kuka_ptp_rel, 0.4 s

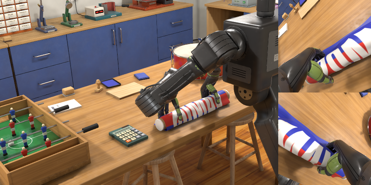R joints 38 34 -63 104 41 -88 58, 387 -122 26, -46 1 -89, 89 1 -46, 51, tips 15 8 124, 21 75 125, 4 75 125, -13 76 122, -27 78 109. L joints 38 39 -67 111 34 -84 64, 388 137 32, -33 0 -94, -94 -1 33, 83, tips 15 2 125, 21 -96 125, 4 -95 126, -13 -96 121, -27 -95 107. Torso joints 456. Base. Camera -843 1207 851, 75 -54 -39, -60 -79 -6

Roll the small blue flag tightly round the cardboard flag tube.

R: PTP_REL {A1 3.26, A2 -2.17, A3 -0.51, A4 -6.31, A5 1.70, A6 1.35, A7 -3.07}
R: GRIP(36.4)
L: PTP_REL {A1 2.21, A2 -2.17, A3 0.87, A4 -5.69, A5 1.75, A6 1.38, A7 -3.30}
L: GRIP(85.0)
L: SET_index({index_x 0.0, index_y 1.2, index_z 0.0})
L: SET_middle({middle_x 0.1, middle_y -1.5, middle_z 0.4})
